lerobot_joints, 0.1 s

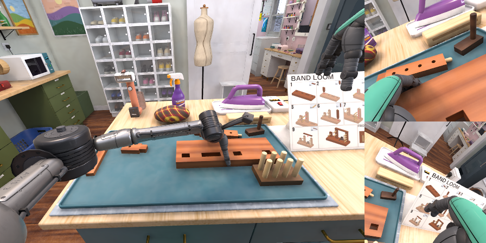R joints 114 37 -71 84 -107 95 -136, 580 -149 328, 0 0 -100, 100 0 0, 96, tips 15 -12 123, 24 105 124, 6 106 125, -10 40 66, -22 39 60. L joints 84 33 -84 91 44 -67 91, 627 64 27, 11 -29 -95, -94 -35 0, 96, tips 15 19 119, 21 -112 121, 4 -111 123, -13 -112 118, -28 -113 96. Torso joints 243. Base. Head 20 23. Camera 143 33 431, 80 32 -50, 35 -94 -4
{"right_j1.pos": 113.8, "right_j2.pos": 36.7, "right_j3.pos": -70.7, "right_j4.pos": 84.3, "right_j5.pos": -106.9, "right_j6.pos": 94.7, "right_j7.pos": -135.8, "right_grip.pos": 100, "right_thumb_x.pos": 15.0, "right_thumb_y.pos": -12.3, "right_thumb_z.pos": 123.0, "right_index_x.pos": 23.7, "right_index_y.pos": 105.4, "right_index_z.pos": 124.3, "right_middle_x.pos": 6.0, "right_middle_y.pos": 106.3, "right_middle_z.pos": 125.3, "right_ring_x.pos": -10.2, "right_ring_y.pos": 39.9, "right_ring_z.pos": 66.2, "right_little_x.pos": -21.6, "right_little_y.pos": 38.9, "right_little_z.pos": 60.2, "left_j1.pos": 84.5, "left_j2.pos": 33.2, "left_j3.pos": -84.0, "left_j4.pos": 90.8, "left_j5.pos": 44.0, "left_j6.pos": -67.4, "left_j7.pos": 91.3, "left_grip.pos": 100, "left_thumb_x.pos": 15.4, "left_thumb_y.pos": 18.9, "left_thumb_z.pos": 119.3, "left_index_x.pos": 21.0, "left_index_y.pos": -111.8, "left_index_z.pos": 120.6, "left_middle_x.pos": 3.7, "left_middle_y.pos": -110.8, "left_middle_z.pos": 122.9, "left_ring_x.pos": -12.6, "left_ring_y.pos": -111.9, "left_ring_z.pos": 118.5, "left_little_x.pos": -28.1, "left_little_y.pos": -113.3, "left_little_z.pos": 95.8, "t1.pos": 242.7, "forward.pos": 0.0, "left.pos": 0.0, "turn_left.pos": 0.0, "pan.pos": 20.5, "tilt.pos": 23.4}

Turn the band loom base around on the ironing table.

{"right_j1.pos": 113.9, "right_j2.pos": 36.7, "right_j3.pos": -70.7, "right_j4.pos": 84.3, "right_j5.pos": -106.9, "right_j6.pos": 94.7, "right_j7.pos": -135.9, "right_grip.pos": 100, "right_thumb_x.pos": 14.9, "right_thumb_y.pos": -12.0, "right_thumb_z.pos": 123.1, "right_index_x.pos": 23.7, "right_index_y.pos": 105.4, "right_index_z.pos": 124.3, "right_middle_x.pos": 5.4, "right_middle_y.pos": 106.3, "right_middle_z.pos": 125.3, "right_ring_x.pos": -10.3, "right_ring_y.pos": 40.0, "right_ring_z.pos": 66.1, "right_little_x.pos": -21.4, "right_little_y.pos": 38.8, "right_little_z.pos": 60.4, "left_j1.pos": 84.6, "left_j2.pos": 33.0, "left_j3.pos": -83.9, "left_j4.pos": 91.0, "left_j5.pos": 43.7, "left_j6.pos": -68.1, "left_j7.pos": 92.0, "left_grip.pos": 100, "left_thumb_x.pos": 16.8, "left_thumb_y.pos": -25.7, "left_thumb_z.pos": 123.7, "left_index_x.pos": 20.0, "left_index_y.pos": -79.8, "left_index_z.pos": 127.6, "left_middle_x.pos": 3.8, "left_middle_y.pos": -92.5, "left_middle_z.pos": 124.8, "left_ring_x.pos": -12.4, "left_ring_y.pos": -104.8, "left_ring_z.pos": 121.2, "left_little_x.pos": -28.1, "left_little_y.pos": -111.1, "left_little_z.pos": 97.7, "t1.pos": 242.6, "forward.pos": 0.0, "left.pos": -0.1, "turn_left.pos": 0.0, "pan.pos": 20.5, "tilt.pos": 23.4}
